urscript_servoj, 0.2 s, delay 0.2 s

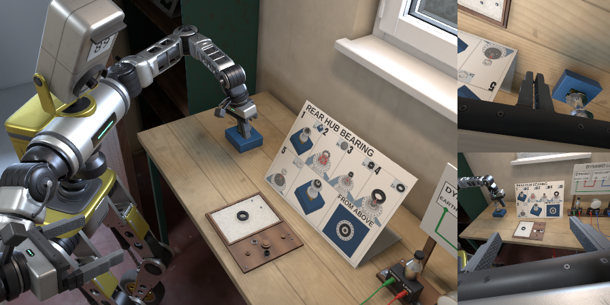R joints 16 65 47 103 -50 97 -32, 321 -373 441, 47 84 -26, 88 -46 10, 110. L joints 97 76 -95 121 -96 83 -81, 400 315 161, 21 0 -98, -78 61 -16, 5. Torso joints 416. Base. Camera 664 -742 1019, -22 73 -65, 96 29 0
servoj([0.2758, 1.1266, 0.8282, 1.7908, -0.8704, 1.6941, -0.5575]) # right
rq_move(0) # right
servoj([1.6970, 1.3249, -1.6559, 2.1187, -1.6751, 1.4423, -1.4195]) # left
rq_move(244) # left
set_torso([0.416])
set_base([0.000, 0.000, 0.0000])

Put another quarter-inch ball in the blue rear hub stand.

servoj([1.7207, 1.5374, -1.5934, 2.0205, -1.5658, 1.5939, -1.8934]) # left
rq_move(255) # left
set_base([0.000, 0.000, 0.0001])
